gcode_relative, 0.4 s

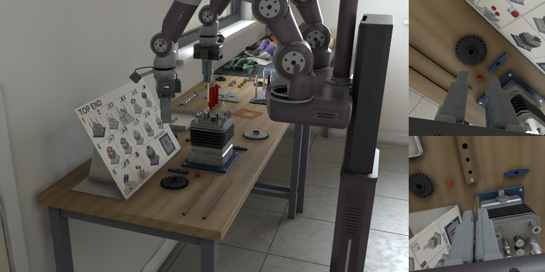R 406 -80 257, -1 1 -100, -100 0 1, 6. L 418 263 219, -1 0 -100, 50 -87 0, 26. Base. Camera -159 1514 694, 32 -88 -36, -94 -34 0

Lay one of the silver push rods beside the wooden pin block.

T1 G91 G1 X7.4 Y-76.0 Z-54.5 A0.0 B0.0 C0.0 S0.4
